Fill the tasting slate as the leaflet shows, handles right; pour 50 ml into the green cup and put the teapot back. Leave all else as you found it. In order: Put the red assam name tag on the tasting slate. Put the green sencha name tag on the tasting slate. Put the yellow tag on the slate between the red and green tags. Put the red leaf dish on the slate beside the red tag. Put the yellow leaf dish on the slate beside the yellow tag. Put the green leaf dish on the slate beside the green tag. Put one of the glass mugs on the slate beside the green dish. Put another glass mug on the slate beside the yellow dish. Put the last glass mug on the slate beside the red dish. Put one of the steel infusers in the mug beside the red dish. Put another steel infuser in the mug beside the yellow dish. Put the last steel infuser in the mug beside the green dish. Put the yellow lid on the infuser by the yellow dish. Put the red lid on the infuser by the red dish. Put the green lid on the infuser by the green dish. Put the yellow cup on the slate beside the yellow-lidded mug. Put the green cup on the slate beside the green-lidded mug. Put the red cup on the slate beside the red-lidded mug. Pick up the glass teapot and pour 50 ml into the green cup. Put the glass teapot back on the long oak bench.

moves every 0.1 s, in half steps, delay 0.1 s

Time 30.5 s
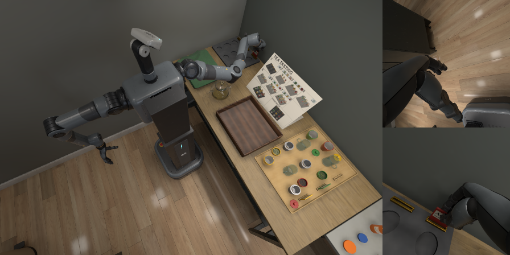C565 R608766544498598518587493549000t517538623i524554625m506553624r486543557e546720441 L330829343551585514544460580096t517513622i529394623m506393625r482393621e320692339

R500506500
R500502500
hold
hold
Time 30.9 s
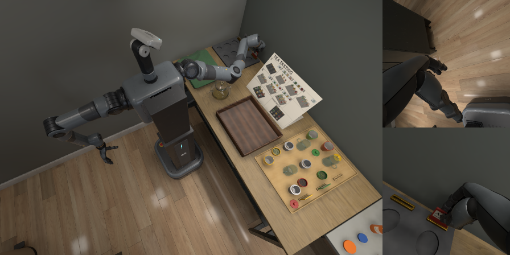C565 R608767544498598518587493549000t517538623i524554625m506553624r486543557e546721441 L330829343551585514544460580096t517513622i529394623m506393625r482393621e320692339

R500506500
R500512500
hold
R500502500
hold
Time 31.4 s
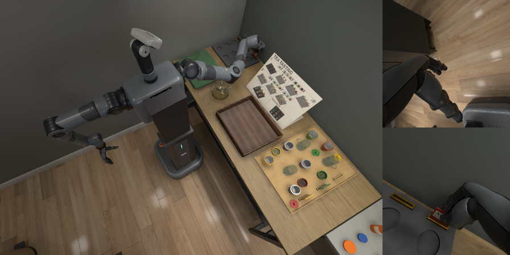C565 R608768544498598518587493549000t517538623i524554625m506553624r486543557e546721441 L330829343551585514544460580096t517513622i529394623m506393625r482393621e320692339

hold
R500500500499500498500t501507498i500496499m500497499
Rt499500500i500499500m500499500
Rt500499500i500501500m500501500
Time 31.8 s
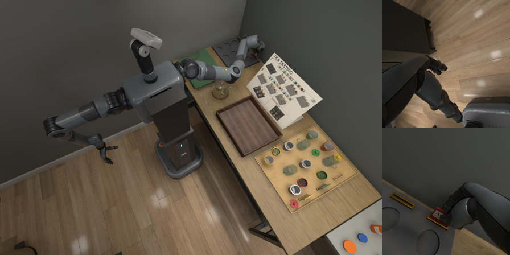C565 R608768544499598518587492549000t517537624i524555625m506554625r486543557e546721442 L330829343551585514544460580096t517513622i529394623m506393625r482393621e320692339

Rt500499500i500501500m500502500
R500500500t500499500i500502500m500502500
R500496500t500498500i500503500m500503500
R500482500t500495500i501506500m500506500r500499504
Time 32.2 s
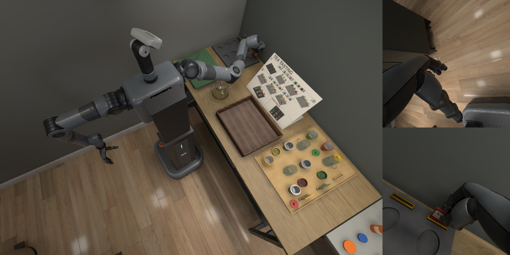C565 R608768544499598518587492549004t517535624i524557625m506556625r486543557e546721442 L330829343551585514544460580096t517513622i529394623m506393625r482393621e320692339

R499464498t500496500r500499505
R496442493500504500500r500499505
R492430478501508502500r500499505
R480440449501518502500r500499504
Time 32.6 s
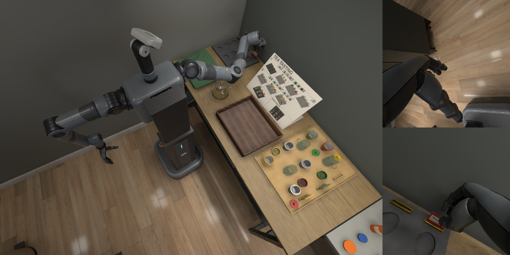C565 R607757542499598518588492547013t517532624i525562625m506562625r487541563e548718438 L330829343551585514544460580096t517513622i529394623m506393625r482393621e320692339

R471462420500526503500r500499504e508504423
R464478402500532503500
R462486396500536503500
R460490395500536503500
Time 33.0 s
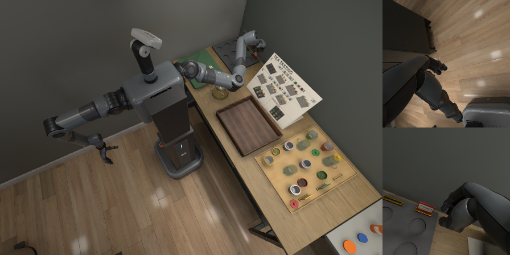C565 R600751523502598519596493526014t517532624i525562625m506562625r487540567e547721420 L330829343551585514544460580096t517513622i529394623m506393625r482393621e320692339

R459492396498536504500
R459494396498536504500e467538439
R459494396498534504500e460540444
R459494396498534504500e462528443
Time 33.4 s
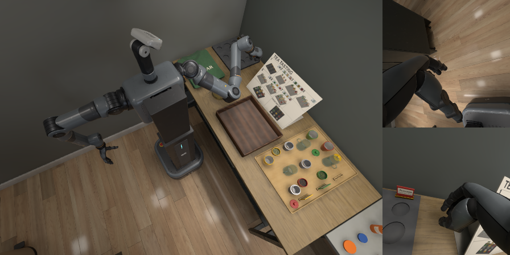C565 R592749500504598519600496500014t517532624i525562625m506562625r487540567e540729406 L330829343551585514544460580096t517513622i529394623m506393625r482393621e320692339

R462494396498536504500e465518443
R464494405498532504500e466514450
R468494419498528504500e468510456
R475498440497520503500
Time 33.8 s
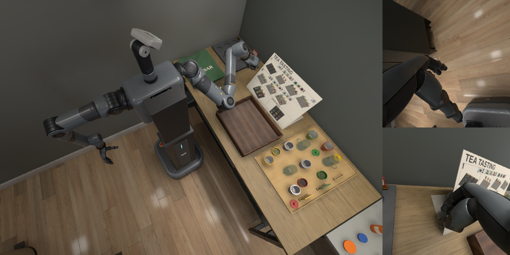C565 R584747480506598518597498477014t517532624i525562625m506562625r487540567e533732394 L330829343551585514544460580096t517513622i529394623m506393625r482393621e320692339

R485500460497514503500
R493502480
hold
hold
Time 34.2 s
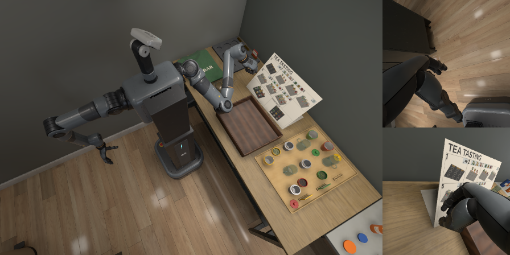C565 R582748474506598516596498471014t517532624i525562625m506562625r487540567e530733391 L330829343551585514544460580096t517513622i529394623m506393625r482393621e320692339

hold
B499500499
B494500493
B484500482
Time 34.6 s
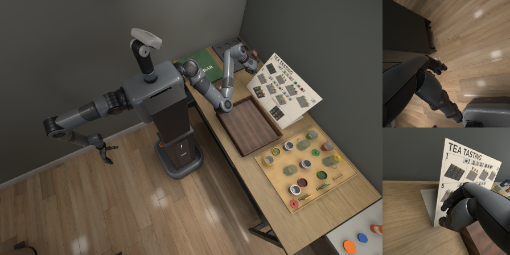C565 R583748473506599516596498471014t517532624i525562625m506562625r487540567e531732390 L330829343551585513545460580096t517513622i529394623m506393625r482393621e320692338

B473501468
R505500490501502501500 L503498497 B462502456
R505500490 B452502446
B444503439
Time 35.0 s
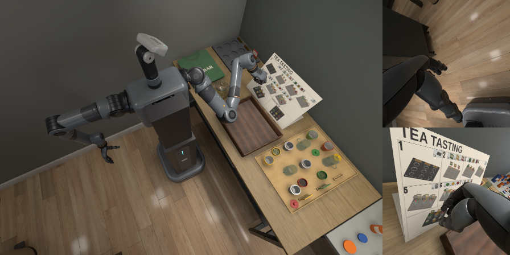C565 R600748441508599515591499458014t517532624i525562625m506562625r487540567e538733366 L333829344553585507554460574096t517513622i529394623m506393625r482393621e322692340

R501498496 B439504432
R501498496 L499502502 B435504426
B433505426
B434505427
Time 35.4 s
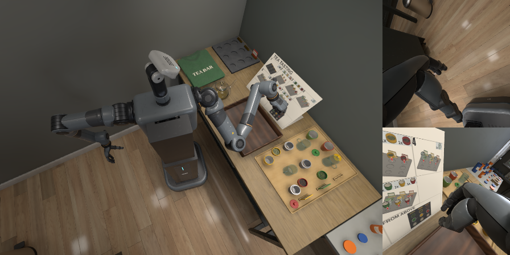C565 R621748381511599513580499440014t517532624i525562625m506562625r487540567e544733321 L339829344553585495569460561096t517513622i529394623m506393625r482393621e327693342

B437504430
B442504437
B449503444
L499500502 B458502452
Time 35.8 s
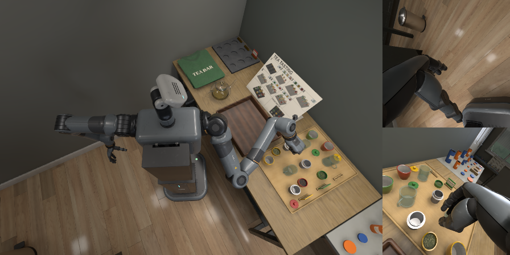C565 R628748322513599511566499425014t517532624i525562625m506562625r487540567e540733279 L344829342551585485580460545096t517513622i529394623m506393625r482393621e332693343

B468502465
R500500508 L498500501 B478501477
B490501490
R500500508 L498502500
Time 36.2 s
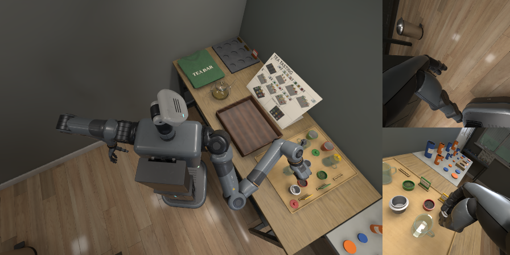C565 R627748299514598510561499420014t517532624i525562625m506562625r487540567e537733263 L345829340550585482583460539096t517513622i529394623m506393625r482393621e334692343

hold
L501500502
hold
hold
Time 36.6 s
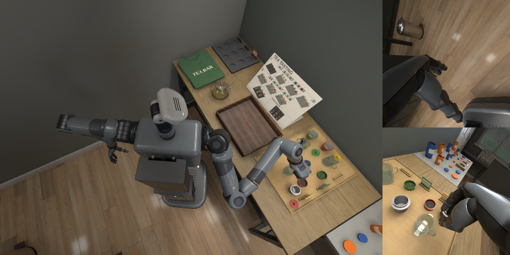C565 R627748301514599509561499421014t517532624i525562625m506562625r487540567e537733264 L345829341550585481583460540096t517513622i529394623m506393625r482393621e334692343

hold
hold
hold
hold
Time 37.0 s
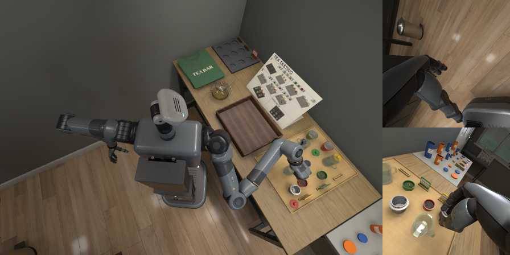C565 R627748300514599509560499420014t517532624i525562625m506562625r487540567e537733263 L345829341550585481583460539096t517513622i529394623m506393625r482393621e334692343

R516502494500502500500t500499500i500501500m500501500 B500500500
R534504488t500497500i500503500m500503500
R556508483500504500500m500503500
R574510477500508500500
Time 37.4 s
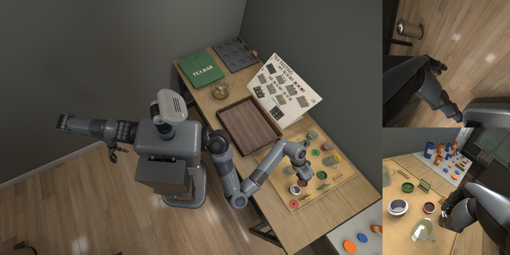C565 R634749298514599509559499419018t517529624i525564625m506564625r487540567e541732265 L345829341550585481583460539096t517513622i529394623m506393625r482393621e334692343

R587512472500510500500e555486518
R596514468500510498500e561480521
R601512467500510498500e562478526
R599512467500510498500e564478532
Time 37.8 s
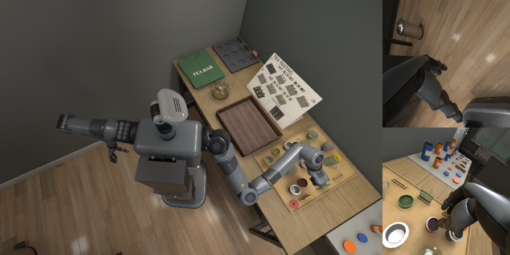C565 R654751292514599509553500415020t517529624i525565625m506565625r487540567e554728270 L345829341550585481583460539096t517513622i529394623m506393625r482393621e334692343

R596514468500508498500e563476536
R590518471500508498500e558476539
R568528476500506498500
R545540484499504498500
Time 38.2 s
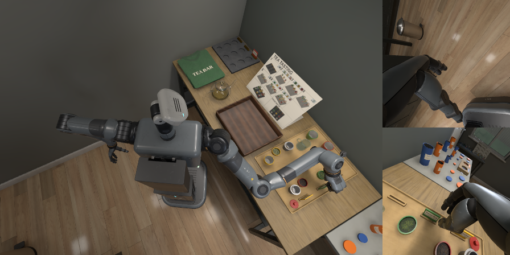C565 R672756286514599509548501412020t517529624i525565625m506565625r487540567e566724278 L345829341550585481583460539096t517513622i529394623m506393625r482393621e334692343

R523542491
R507534498
R500520498
hold
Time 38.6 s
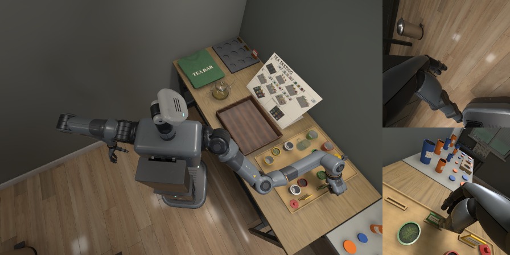C565 R675763285515599508547500412020t517529624i525565625m506565625r487540567e568725280 L345829341550585481583460539096t517513622i529394623m506393625r482393621e334692343

hold
hold
R502510499
R507522498
R507532498
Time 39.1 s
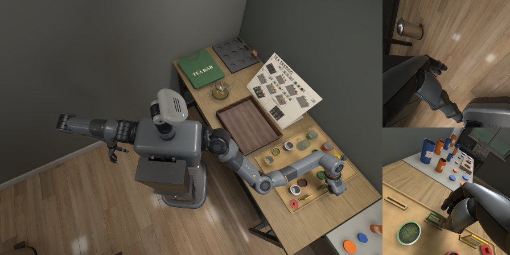C565 R676764285515599508547500412020t517529624i525565625m506565625r487540567e568726281 L345829341550585481583460539096t517513622i529394623m506393625r482393621e334692343

R505536497
R500532498
R500524500
R500512500
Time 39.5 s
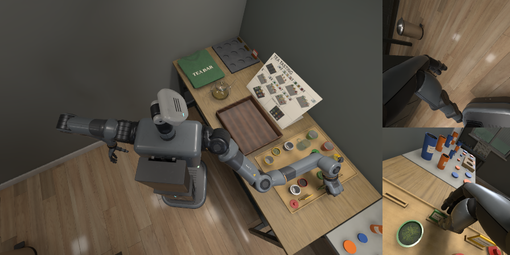C565 R677771284515599508547500412020t517529624i525565625m506565625r487540567e568728283 L345829341550585481583460539096t517513622i529394623m506393625r482393621e334692343

hold
hold
Rt500506500i499494500m500495500
hold
Rt500506500i499493500m500495500
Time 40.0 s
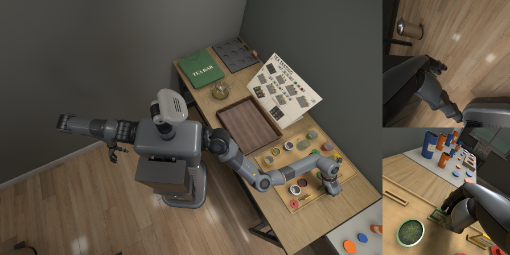C565 R677772284515598508547500412014t517531624i525562625m506562625r487540567e568728283 L345829341550585481583460539096t517513622i529394623m506393625r482393621e334692343

Rt500505500i499493500m500494500
Rt500505500i499493500m500495500
Rt500505500i499494499m500494500
Rt500502499m500499499
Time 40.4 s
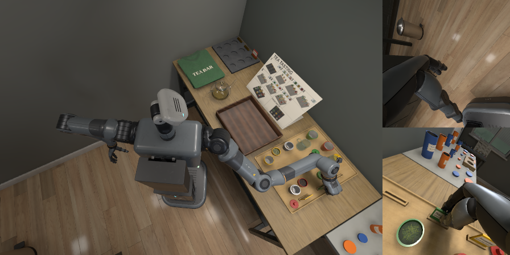C565 R677772284515598508547500412002t517537624i524555626m506556625r487540567e568728283 L345829341550585481583460539096t517513622i529394623m506393625r482393621e334692343

Rt501508497i500495498m500498498r500500499
Rt502514495i499492497m500495497r500500497
Rt502517494i499491496m500494497
R500500500r500500497
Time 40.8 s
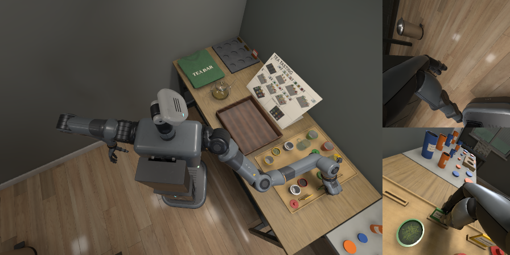C565 R677772284515598508547500412000t516538623i524554625m506554624r487541565e568728283 L345829341550585481583460539096t517513622i529394623m506393625r482393621e334692343

R500490500i499490496m500494497r500500497
R500474500r500500497
R500452500r500500497e503480486
R500432500
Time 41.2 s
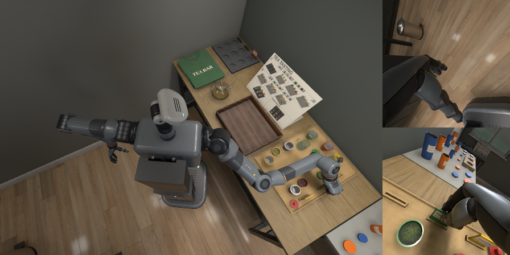C565 R677768284515598508547500412000t516538623i524553625m506554624r487541561e568726281 L345829341550585481583460539096t517513622i529394623m506393625r482393621e334692343

R497420505500498500500r500501497
R490416514500496500500
R477422527500488500500
R460430546500480500500r500501498
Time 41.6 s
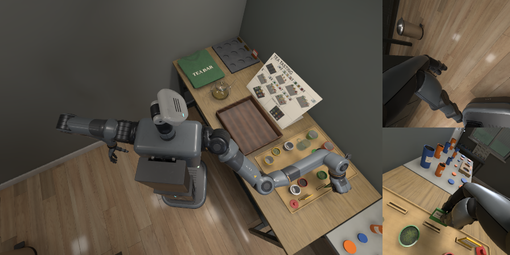C565 R675751286516598508550500413000t516538623i524553625m506554624r487541558e568722278 L345829341550585481583460539096t517513622i529394623m506393625r482393621e334692343

R446440561500474500500e473500468
R439448569500470500500
R437452571500468500500
R437452573500468502500
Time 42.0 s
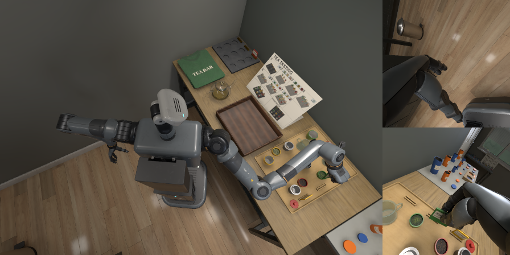C565 R663739299515598511566498425000t516538623i524553625m506554624r486542556e562723272 L345829341550585481583460539096t517513622i529394623m506393625r482393621e334692343

R437452573500468502500
R436452575500468502500e490496489
R436454575500468500500e496494493
R438452575500468500500e500496498
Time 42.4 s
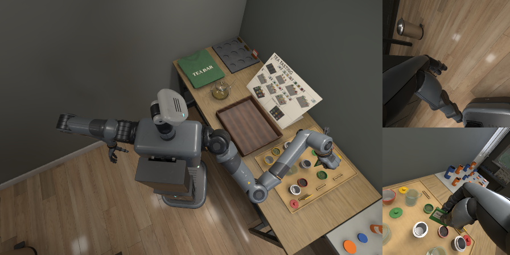C565 R649728315513598513581497442000t516538623i524553625m506554624r486542556e559723270 L345829341549585481583460539096t517513622i529394623m506393625r482393621e334692343

R441456570500470502500e505498503
R447460563500472502500e509494504
R458468551500478500500e511496507
R470476536500484500500
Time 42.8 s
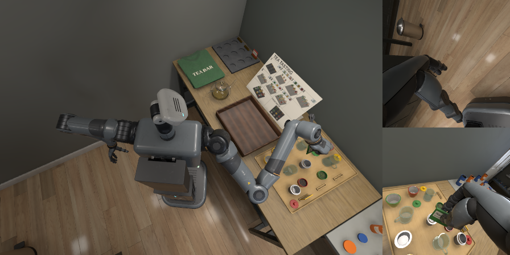C565 R637719329511598514592496461000t516538623i524553625m506554624r486542556e561722271 L345829341550585481583460539096t517513622i529394623m506393625r482393621e334692343

R483486520501490502500
hold
hold
hold
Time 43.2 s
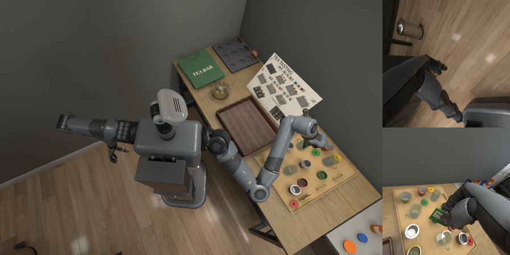C565 R633716332509598515594496466000t516538623i524553625m506554624r486542556e562722271 L345829341550585481583460539096t517513622i529394623m506393625r482393621e334692343

B502500502
B508500507
B517500514
B526501522
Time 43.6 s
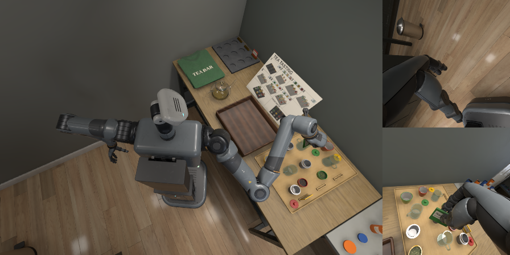C565 R633716336509598516594497467000t516538623i524553625m506554624r486542556e563722277 L345829341550585482582460540096t517513622i529394623m506393625r482393621e334692344

R499500512 B535501529
B543501535
B550502539
L500500500 B555502546
